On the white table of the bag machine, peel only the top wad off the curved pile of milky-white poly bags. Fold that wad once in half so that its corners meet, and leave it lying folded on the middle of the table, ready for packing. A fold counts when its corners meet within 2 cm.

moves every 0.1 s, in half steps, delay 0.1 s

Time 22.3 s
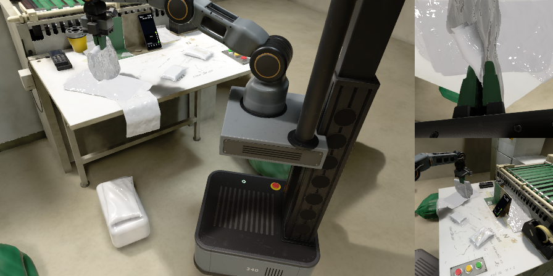C539 R407625537499600500599501487004e485575505

R515478507500462500500
R513484504500464500500
R515488505500464500500
R517494507500464500500
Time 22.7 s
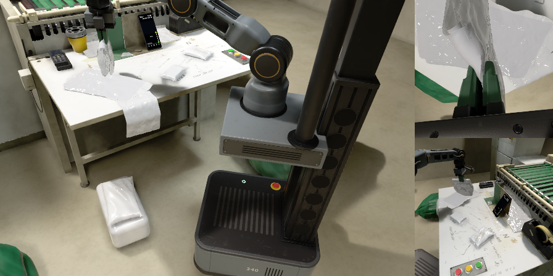C539 R410621539500600500599500515004e488570505

R517498507500464500500
R517502507500464500500
R517504507500462500500
R517504507500462500500
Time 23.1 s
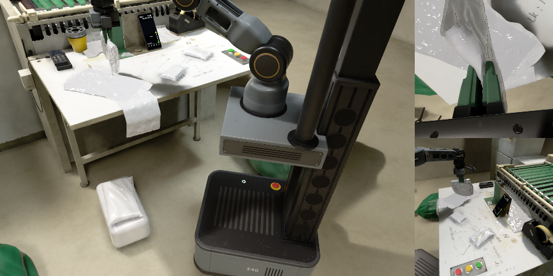C539 R413621540500600500593500538004e490566506

R517502505500464500500
R515502505500466500500
R510502503500478500500
R504502501
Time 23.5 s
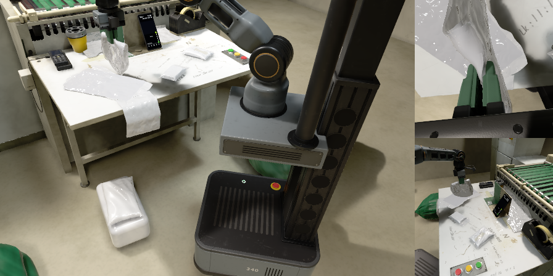C539 R417622541500600500577500563004e493562506

hold
hold
hold
hold
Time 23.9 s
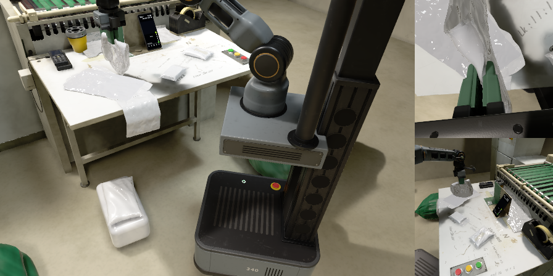C539 R417622541500600500577500564004e493562506

hold
hold
hold
hold
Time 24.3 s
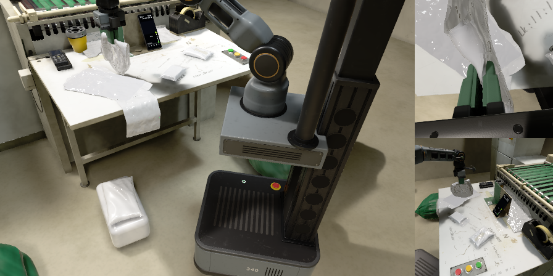C539 R417622541500600500577500564004e493562506

hold
hold
hold
R516514522499490502500
R533528544499480504500
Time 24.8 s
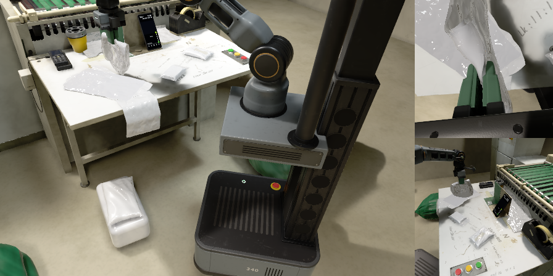C539 R417622541500600500577500564004e493562506

R540536552497476503500
R539536550497476503500
R537538549494482505500
R535538549491488508500
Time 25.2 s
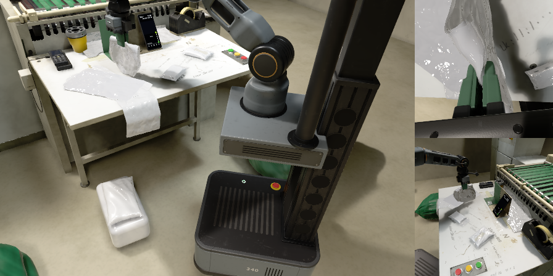C539 R424628550498600498567503574004e497560511

R534540546488494511500
R534540544486498512500
R535540542483500514500
R533540542483502514500
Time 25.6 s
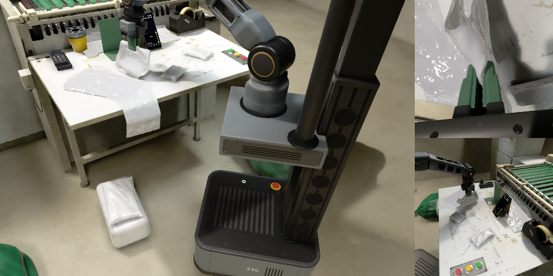C539 R433638561491599489560514578004e500561518

R531540541481500513500
R528538538481500515500
R527536536480500517500
R525534533481500515500
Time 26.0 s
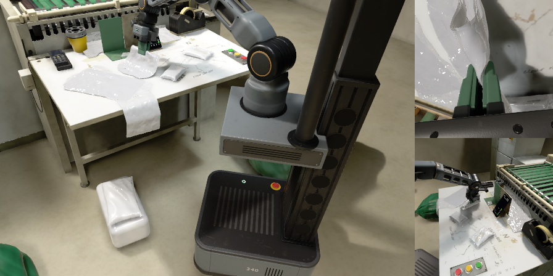C539 R439646570481595475558531575004e504567527

R523534532483500514500
R522534530486500512500
R523530528486500510500
R519526525487500508500
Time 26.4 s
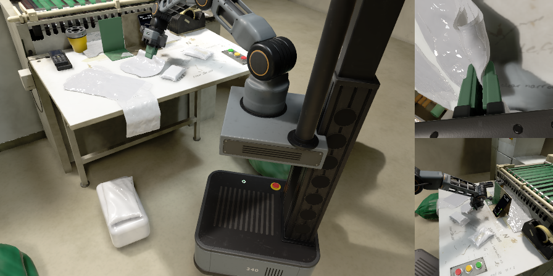C539 R445654577471589463554547570004e507575535

R512516516492500506500
hold
hold
hold
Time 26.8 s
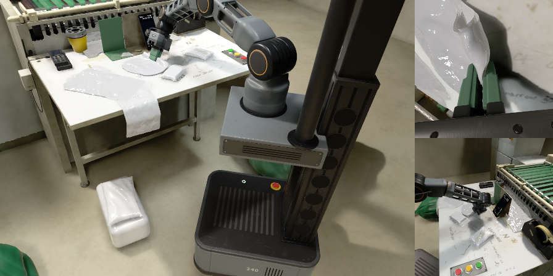C539 R447657580468585458552553567004e508581539

R500500500500500500514
hold
hold
hold
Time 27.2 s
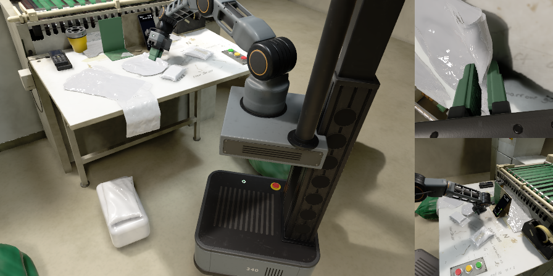C539 R447657580468585458552553567015e508581539

hold
hold
R505492506500500500507
R514480517
R518466522500500500508
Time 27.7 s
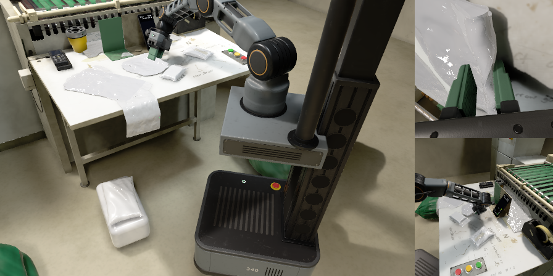C539 R447657580468585458552553567022e509580539

R515456519
R510448514502498492515
R512444508509494478500
R508442494512492468521
